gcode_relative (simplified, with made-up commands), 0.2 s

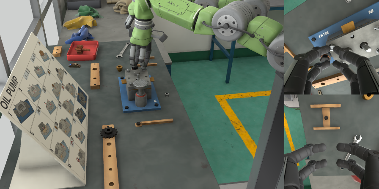R 445 -432 110, 0 0 -100, 100 1 0, 18, tips 18 -17 131, 18 17 130, -18 17 130, -18 -17 130. L 476 -170 95, 9 -5 -100, 45 89 0, 5, tips 18 10 147, 18 -11 147, -18 -10 146, -18 10 147. Base. Camera 584 834 606, -10 -84 -54, -99 12 -2

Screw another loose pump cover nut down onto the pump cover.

T1 G91 G1 X0.0 Y0.0 Z0.0 A0.0 B0.0 C0.0 S18.1
T2 G91 G1 X2.2 Y3.0 Z-0.2 A0.1 B0.1 C13.4 S3.0
T2 M100 (index) 0.0 -3.0 0.1
T2 M100 (middle) 0.0 1.4 0.1
T2 M100 (ring) 0.0 -2.9 0.1
